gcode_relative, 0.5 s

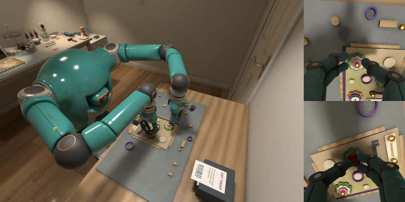R 462 -28 59, 0 0 -100, -97 26 0, 9, tips 0 -14 145, 12 14 146, -12 12 147. L 554 76 68, -1 0 -100, 0 -100 0, 24, tips 0 22 146, 12 -19 147, -12 -19 147. Base. Camera 690 -394 641, -36 64 -67, 88 47 -3

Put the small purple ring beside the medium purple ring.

T1 G91 G1 X0.4 Y5.1 Z-1.7 A0.0 B0.0 C0.0 S0.0
T2 G91 G1 X80.8 Y-24.9 Z-7.0 A0.0 B0.0 C0.0 S22.6
